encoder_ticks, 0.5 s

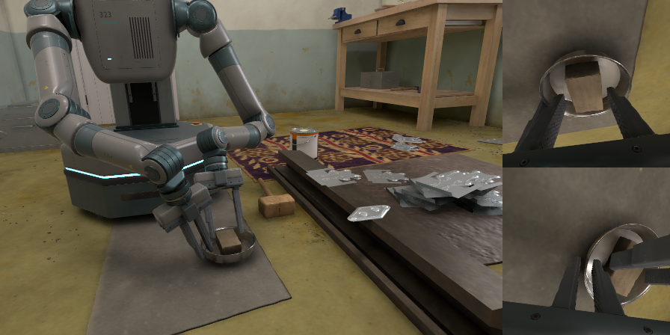R joints 47 -8 -69 49 58 -71 24, 566 169 43, -13 28 -95, -40 86 31, 19. L joints 5 28 -34 112 5 -77 45, 528 233 66, 50 4 -87, -9 100 0, 67. Torso joints 138. Camera 1302 149 483, -94 19 -30, 21 98 -4
2585,1961,1260,2606,2713,1235,2324,19,2104,2370,1664,3320,2108,1173,2564,67,138

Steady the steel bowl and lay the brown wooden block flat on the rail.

2585,1957,1258,2601,2709,1237,2325,0,2098,2363,1661,3288,2099,1205,2564,67,138
